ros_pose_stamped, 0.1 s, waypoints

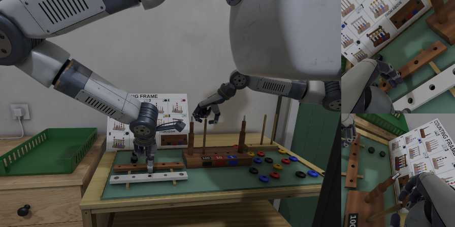R 458 54 179, 3 3 -100, 50 86 4, 14, tips 18 27 106, 18 67 107, 6 43 72, -10 41 62, -21 39 57. L 328 287 77, 0 0 -100, -100 0 0, 46, tips 15 -16 124, 24 -77 125, 7 -77 125, -10 -40 66, -22 -39 60. Base. Camera -254 295 411, 96 -13 -25, -13 -99 2
right_pose: {position: {x: 0.4576, y: 0.0542, z: 0.1793}, orientation: {x: 0.259, y: 0.966, z: 0.019, w: 0.008}}
right_gripper: {position: 0.0135}
right_thumb: {thumb_x: 0.0178, thumb_y: 0.0265, thumb_z: 0.1060}
right_index: {index_x: 0.0177, index_y: 0.0668, index_z: 0.1075}
right_middle: {middle_x: 0.0065, middle_y: 0.0433, middle_z: 0.0717}
right_ring: {ring_x: -0.0102, ring_y: 0.0409, ring_z: 0.0623}
right_little: {little_x: -0.0212, little_y: 0.0393, little_z: 0.0565}
left_pose: {position: {x: 0.3279, y: 0.2871, z: 0.0771}, orientation: {x: 0.707, y: -0.708, z: 0.000, w: 0.000}}
left_gripper: {position: 0.0459}
left_thumb: {thumb_x: 0.0151, thumb_y: -0.0162, thumb_z: 0.1241}
left_index: {index_x: 0.0235, index_y: -0.0771, index_z: 0.1252}
left_middle: {middle_x: 0.0068, middle_y: -0.0771, middle_z: 0.1249}
left_ring: {ring_x: -0.0099, ring_y: -0.0402, ring_z: 0.0659}
left_little: {little_x: -0.0215, little_y: -0.0393, little_z: 0.0601}
base: {forward: 0.0000, left: 0.0000, turn_left: 0.000}

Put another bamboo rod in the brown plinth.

right_pose: {position: {x: 0.4875, y: -0.0142, z: 0.1864}, orientation: {x: 0.259, y: 0.966, z: 0.019, w: 0.008}}
right_gripper: {position: 0.0138}
right_thumb: {thumb_x: 0.0178, thumb_y: 0.0267, thumb_z: 0.1058}
right_index: {index_x: 0.0178, index_y: 0.0672, index_z: 0.1077}
right_middle: {middle_x: 0.0065, middle_y: 0.0434, middle_z: 0.0730}
right_ring: {ring_x: -0.0103, ring_y: 0.0405, ring_z: 0.0656}
right_little: {little_x: -0.0212, little_y: 0.0393, little_z: 0.0589}
left_gripper: {position: 0.0461}
left_thumb: {thumb_x: 0.0152, thumb_y: -0.0160, thumb_z: 0.1241}
left_index: {index_x: 0.0233, index_y: -0.0777, index_z: 0.1250}
left_middle: {middle_x: 0.0068, middle_y: -0.0773, middle_z: 0.1249}
left_ring: {ring_x: -0.0099, ring_y: -0.0402, ring_z: 0.0657}
left_little: {little_x: -0.0213, little_y: -0.0393, little_z: 0.0602}
base: {forward: 0.0000, left: -0.0005, turn_left: 0.000}
